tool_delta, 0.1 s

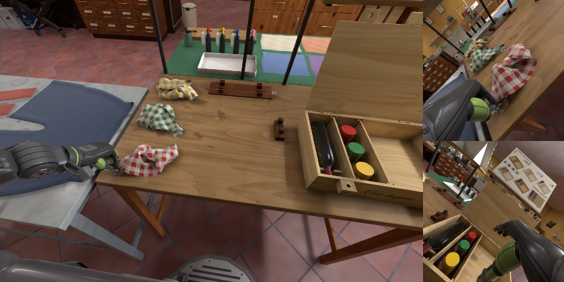R 492 302 241, 2 91 41, 2 -41 91, 96, tips 15 -12 123, 21 106 124, 4 106 125, -13 107 122, -28 104 102. L -320 515 317, 0 100 3, -36 3 -93, 0, tips 14 -47 123, 16 -55 124, 6 -44 64, -10 -42 57, -22 -41 52. Base. Head 8 50. Camera 529, 0 77 64, 100 0 0

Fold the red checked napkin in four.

R500500500t500500500i500500500r500500500 L500501504499500500500t506470483i506529483m500499499r500499499l501500499 B500500500 E500500
